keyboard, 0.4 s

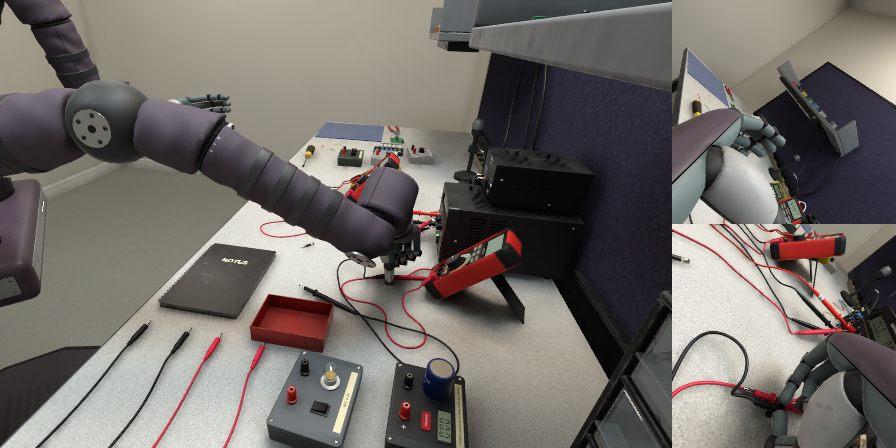R 126 430 583, 14 99 -1, 26 -2 97, 0, tips 17 30 121, 17 52 122, 7 34 79, -8 32 69, -22 32 62. L -318 176 954, 94 -12 -31, -30 6 -95, 114, tips 15 24 137, 21 -109 141, 4 -109 141, -13 -110 136, -28 -111 118. Camera 1206, 2 47 88, 100 -3 0

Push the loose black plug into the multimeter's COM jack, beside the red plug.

R> thumb 2 13 -7 index 2 -12 -7 middle 0 0 -5 ring 0 0 -4 little 0 0 -2
